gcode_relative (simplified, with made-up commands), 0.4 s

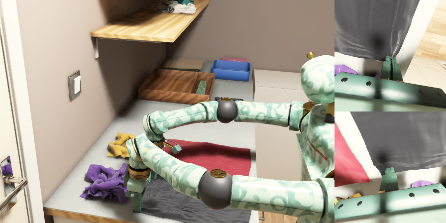R 659 -103 14, 2 -1 -100, 3 100 -1, 0. L 666 84 14, 3 2 -100, 1 100 2, 2. Base. Camera 428 983 740, 16 -91 -39, -98 -18 3

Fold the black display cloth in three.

T1 G91 G1 X0.2 Y-1.1 Z7.5 A-0.3 B0.1 C0.1 S19.0
T2 G91 G1 X0.0 Y0.0 Z0.0 A0.0 B0.0 C0.0 S3.1
